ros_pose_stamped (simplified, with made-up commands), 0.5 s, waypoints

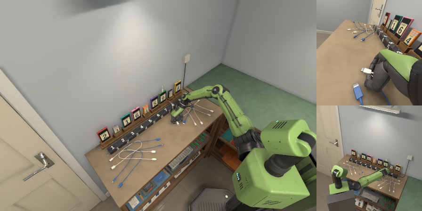R 394 -523 -4, -12 32 -94, 93 37 1, 6, tips 18 32 106, 18 62 108, 7 44 74, -10 40 66. Base. Camera 463 300 1041, 7 -70 -72, -100 -7 -3
pose: {position: {x: 0.3941, y: -0.5232, z: -0.0037}, orientation: {x: -0.553, y: -0.815, z: -0.099, w: 0.142}}
gripper: {position: 0.0056}
thumb: {thumb_x: 0.0177, thumb_y: 0.0323, thumb_z: 0.1065}
index: {index_x: 0.0183, index_y: 0.0620, index_z: 0.1080}
middle: {middle_x: 0.0066, middle_y: 0.0438, middle_z: 0.0745}
ring: {ring_x: -0.0099, ring_y: 0.0400, ring_z: 0.0665}
base: {forward: 0.0000, left: 0.0000, turn_left: 0.000}

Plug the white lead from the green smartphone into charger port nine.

pose: {position: {x: 0.4163, y: -0.5146, z: 0.0009}, orientation: {x: -0.558, y: -0.816, z: -0.084, w: 0.121}}
gripper: {position: 0.0055}
thumb: {thumb_x: 0.0168, thumb_y: 0.0313, thumb_z: 0.1065}
index: {index_x: 0.0173, index_y: 0.0620, index_z: 0.1080}
middle: {middle_x: 0.0066, middle_y: 0.0438, middle_z: 0.0746}
ring: {ring_x: -0.0099, ring_y: 0.0400, ring_z: 0.0666}
base: {forward: -0.0001, left: 0.0000, turn_left: 0.000}
